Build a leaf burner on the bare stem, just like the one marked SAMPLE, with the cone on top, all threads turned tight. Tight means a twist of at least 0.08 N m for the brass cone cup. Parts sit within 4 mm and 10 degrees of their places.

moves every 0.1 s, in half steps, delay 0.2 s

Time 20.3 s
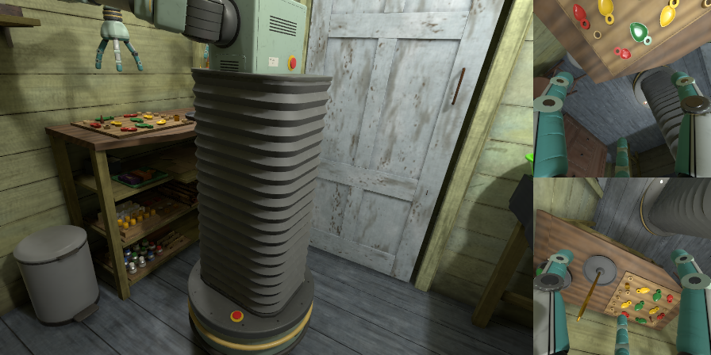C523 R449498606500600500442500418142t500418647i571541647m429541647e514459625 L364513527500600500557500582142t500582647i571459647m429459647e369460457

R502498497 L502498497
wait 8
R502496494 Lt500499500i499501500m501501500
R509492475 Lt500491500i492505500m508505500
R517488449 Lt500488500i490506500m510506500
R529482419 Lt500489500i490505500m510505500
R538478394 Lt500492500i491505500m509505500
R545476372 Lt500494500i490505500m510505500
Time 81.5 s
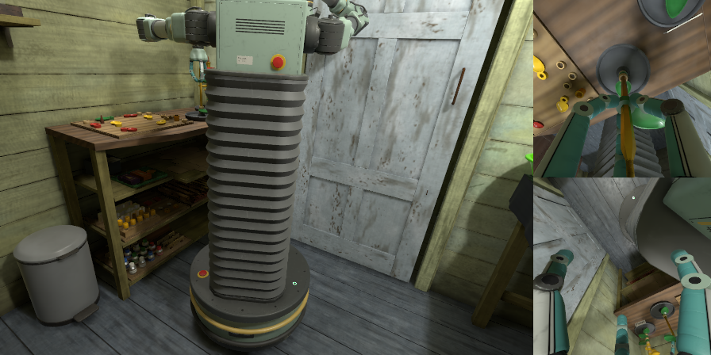C523 R534487557500600500400500508142t500418647i571541647m429541647e593454584 L413528638501600500551500586020t500521646i511494647m482490646e375476578

hold
Lt500493497i492504496m508505496
Lt500498499i497502499m503502499
Lt500501500i501500500m499500500
Lt500502500i502499500m498499500
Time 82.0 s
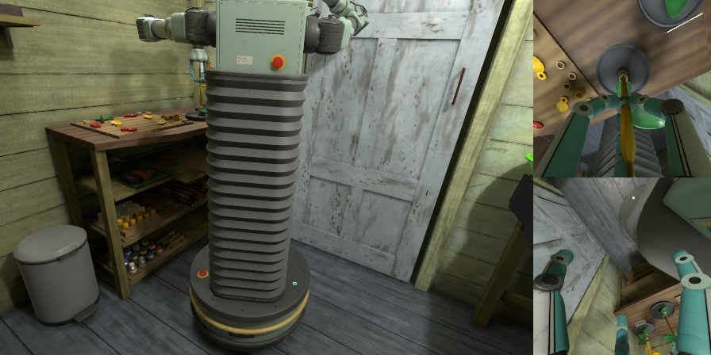C523 R534487557500600500400500508142t500418647i571541647m429541647e593454584 L413528638501600500551500586020t500521646i511494647m482490646e375476578

Lt500503500i503498500m497498500
Lt500504500i504498500m497498500
Lt500507500i512493500m495497500
Lt500503500m497498500
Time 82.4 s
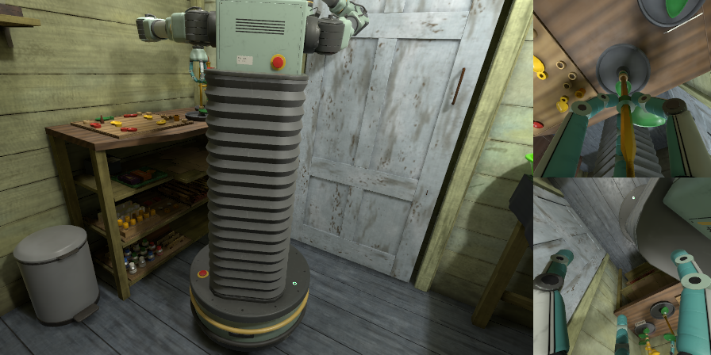C523 R534487557500600500400500508142t500418647i571541647m429541647e593454584 L414528638501600500551500586025t500524646i513493647m480489647e375476578

hold
Li503498500
L501492498
L501468498
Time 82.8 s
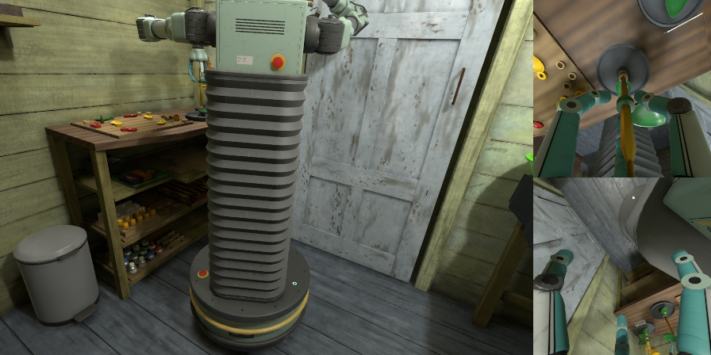C523 R534487557500600500400500508142t500418647i571541647m429541647e593454584 L413528638501600500551499586039t500528647i524487647m476487647e375476578

L502438497
L502412497
L501398496
L495394490
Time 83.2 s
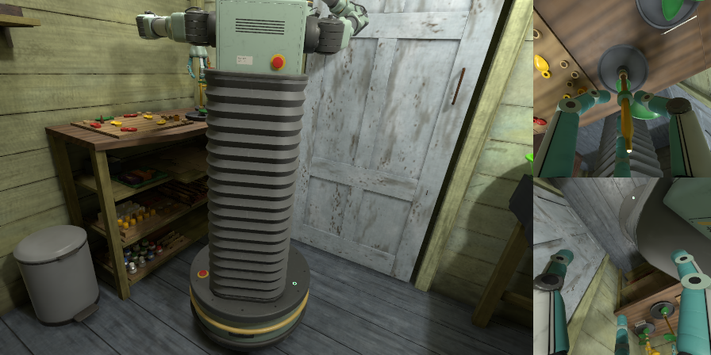C523 R534487558500600500400500508142t500418647i571541647m429541647e593454584 L413521638501600500551499586040t500528647i524486647m476486647e376473578

L484398480
L457420455
L430446428500502500500
L410486408500508500500
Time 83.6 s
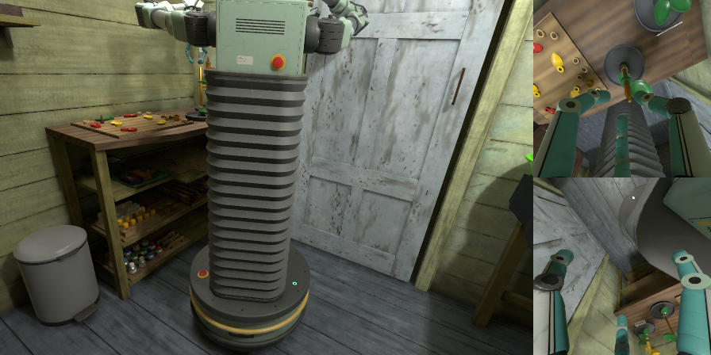C523 R535487558500600500400500508142t500418647i571541647m429541647e593454584 L411503636501600500551499586040t500528647i524486647m476486647e376463577

L401526402499512502500
L410572410499514502500
L427608429499514502500
L447632446499516502500
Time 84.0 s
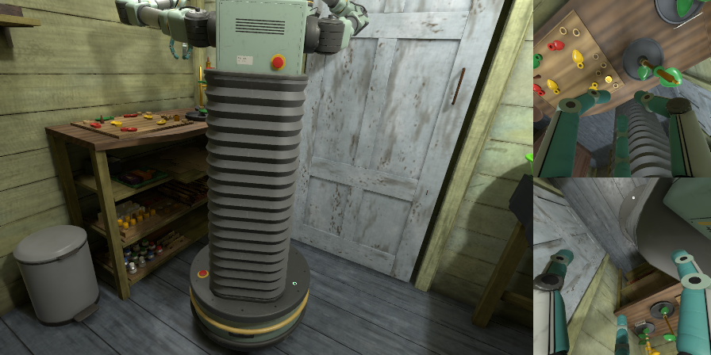C523 R534487557500600500400500508142t500418647i571541647m429541647e593454584 L395502620501600501555499583040t500528647i524486647m476486647e365462562

L460642459500516500500
L468648465500516500500
L471648467500514500500
L474640471500512500500
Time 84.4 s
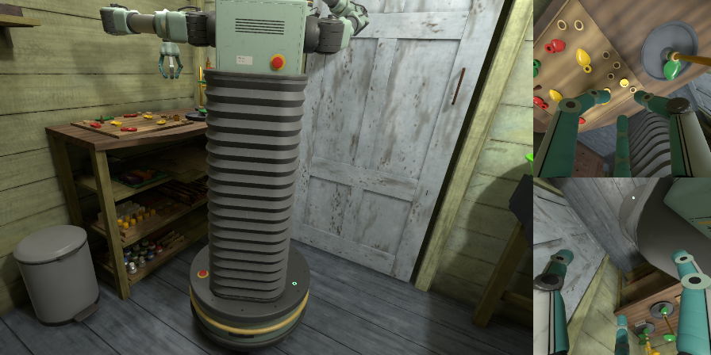C523 R534487557500600500400500508142t500418647i571541647m429541647e593454583 L384527611500600500563500577040t500528647i524486647m476486647e356473547

L476628475502510501500
L481608478502508501500
L485584483
L492548487
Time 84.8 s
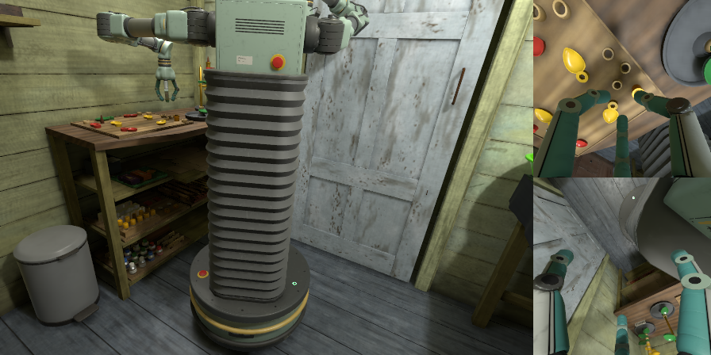C523 R534487557500600500400500508142t500418647i571541647m429541647e593454584 L379553606500600500569500572040t500528647i524486647m476486647e354480542

L497518493
hold
hold
L503512499
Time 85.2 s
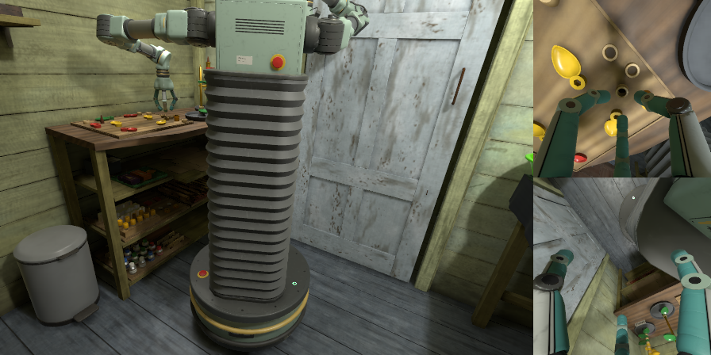C523 R534487557500600500400500508142t500418647i571541647m429541647e593454583 L377562604500600500570500571040t500528647i524486647m476486647e354482541

L501530498
L501542498
L501542498
L501536498
L501528498
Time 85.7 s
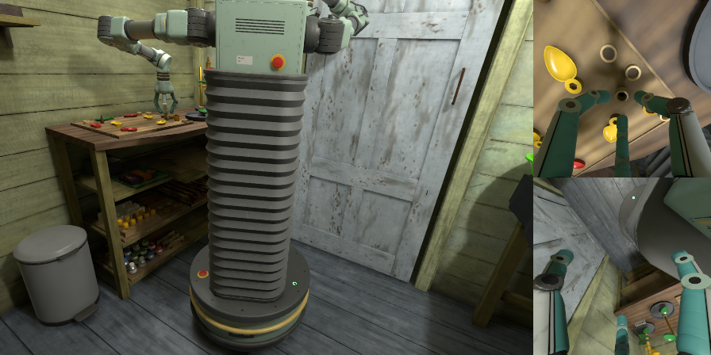C523 R534487557500600500400500508142t500418647i571541647m429541647e593454583 L377567604500600500570500571040t500528647i524486647m476486647e354483542

L501516498
hold
hold
hold
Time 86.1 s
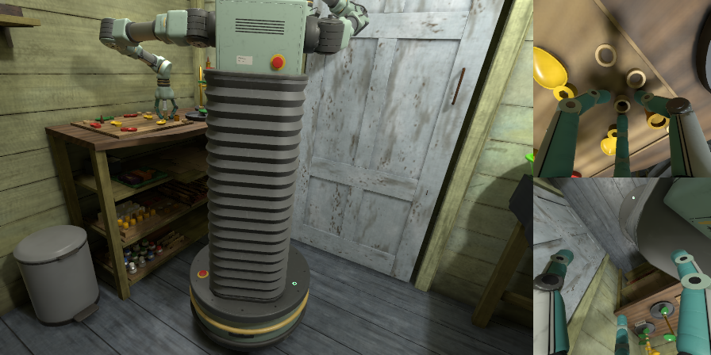C523 R534487557500600500400500508142t500418647i571541647m429541647e593454583 L377573604500600500570500571040t500528647i524486647m476486647e355485544

Lt500496500i495503499m504502500
Lt500495500i494503499m505502500
Lt500495500m505502500
Lt500495500i495502500m505503500
Lt500495500i496502500m505503500
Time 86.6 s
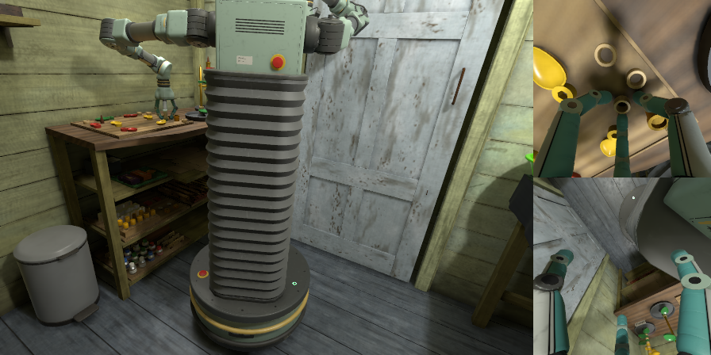C523 R534487557500600500400500508142t500418647i571541647m429541647e593454583 L377573604500600500570500571036t500526647i522487647m477487647e355485544

Lt500495500i496502500m505503500
Lt500495500i496503500m505503500
Lt500498499i497502498m504502498
Lt500495497i492505496m508505495
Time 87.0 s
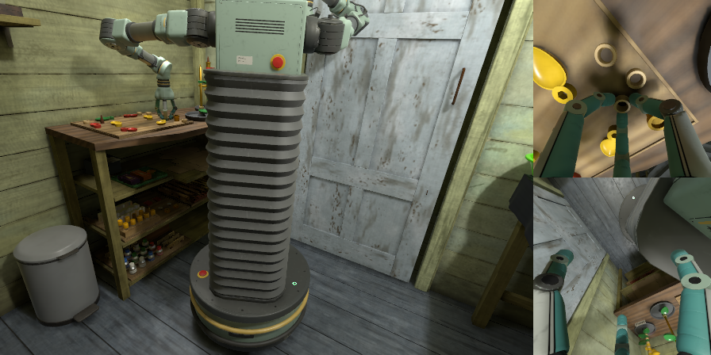C523 R534487557500600500400500508142t500418647i571541647m429541647e593454583 L377573604500600500570500571023t500520647i517490647m483490647e355485544

Lt500491495i488507493m512507493
Lt500491496i489506494m511506494
hold
hold
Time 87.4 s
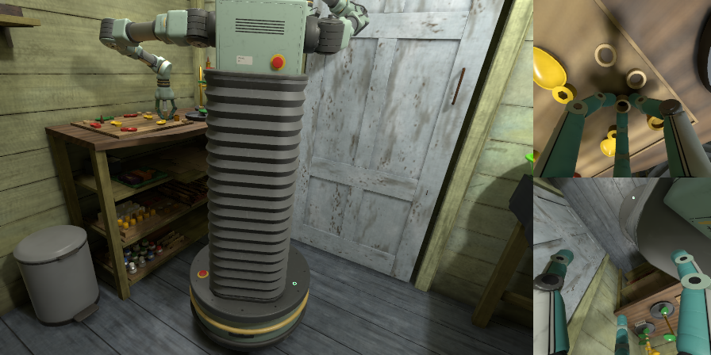C523 R534487557500600500400500508142t500418647i571541647m429541647e593454583 L377573604500600500570500571021t500519646i516491646m484491646e355485544

L504476498
L503452499
L503420499
L506400502
